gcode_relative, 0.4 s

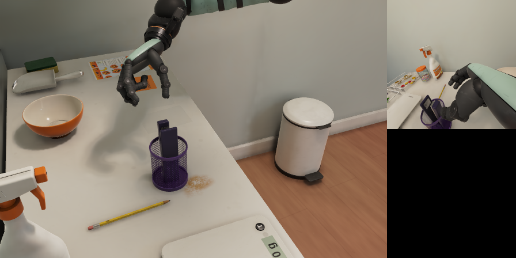R 156 -386 996, 78 4 -63, 8 -100 4, 53, tips 15 13 124, 24 81 126, 5 81 125, -11 40 66, -27 38 60. Base. Camera 847 -526 1430, -76 26 -60, 33 94 0

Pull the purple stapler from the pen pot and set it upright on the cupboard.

G91 G1 X-2.5 Y9.8 Z-1.2 A2.4 B-3.1 C-3.0 S53.6
